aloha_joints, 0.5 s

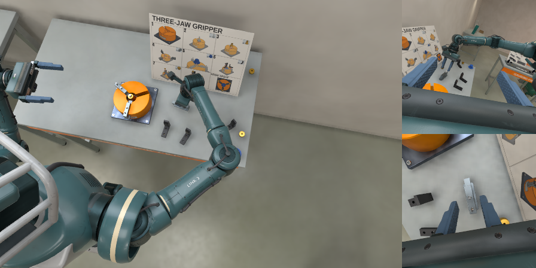R joints 71 42 -83 78 -88 70 -48, 540 -200 85, 4 31 -95, 99 -15 -1, 40. L joints 19 25 14 121 -72 85 -30, 393 160 362, 18 -98 -7, -98 -18 11, 110. Torso joints 491. Base. Camera 150 -385 1079, 25 7 -97, 23 -97 -1
[0.333, 0.434, 0.242, 2.108, -1.263, 1.491, -0.522, 1.00, 1.247, 0.734, -1.451, 1.362, -1.544, 1.218, -0.844, 0.36, 0.491, 0.000, 0.000, 0.000]

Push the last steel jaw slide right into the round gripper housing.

[0.333, 0.434, 0.242, 2.108, -1.263, 1.491, -0.523, 1.00, 1.225, 0.713, -1.488, 1.325, -1.545, 1.164, -0.864, 0.36, 0.492, 0.000, 0.000, 0.000]
